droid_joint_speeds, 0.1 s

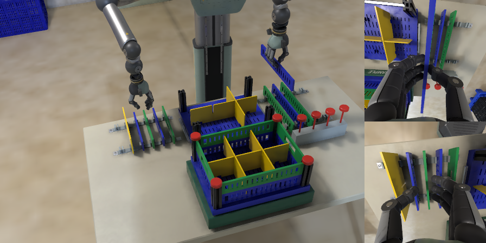R joints 98 64 -124 94 -65 5 21, 469 -439 157, -6 4 -100, -14 99 5, 26, tips 0 -23 145, 23 21 147, 0 21 146, -23 21 146. L joints 118 41 -119 120 -72 13 85, 463 202 314, 1 1 -100, -15 99 1, 2, tips 0 12 144, 23 -8 146, 0 -8 145, -23 -8 146. Torso joints 872. Base. Camera 1978 -348 1314, -76 5 -65, 11 99 -6

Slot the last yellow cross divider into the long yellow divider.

[-0.11, 0.20, -0.02, -0.44, 0.20, -0.01, -0.61, 0.79, 0.000, 0.000, 0.000, 0.000, 0.000, 0.000, 0.000, 0.000, 0.000, 0.000, 0.000, 0.000, 0.00, 0.00, 0.00, 0.00, 0.00, 0.00, 0.00, 1.00, 0.000, 0.000, 0.000, 0.000, 0.000, 0.000, 0.000, 0.000, 0.000, 0.000, 0.000, 0.000, 0.001, 0.000, 0.000, 0.00]
